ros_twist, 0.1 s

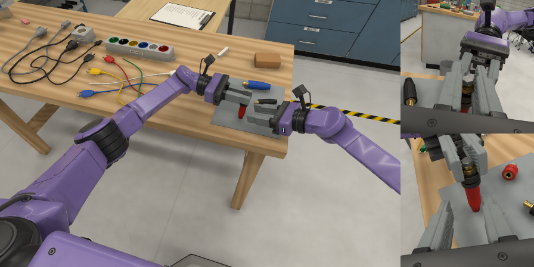R 595 -18 60, 29 88 -37, 95 -31 0, 40. L 618 17 99, -11 -99 0, -99 11 1, 18. Camera 114 20 577, 56 16 -81, 28 -96 0

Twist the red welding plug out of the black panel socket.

right_twist: {linear: {x: 0.000, y: 0.000, z: 0.000}, angular: {x: 0.00, y: 0.00, z: 0.00}}
right_gripper: {position: 0.040}
left_twist: {linear: {x: 0.000, y: 0.000, z: 0.000}, angular: {x: 0.00, y: 0.00, z: 0.00}}
left_gripper: {position: 0.000}
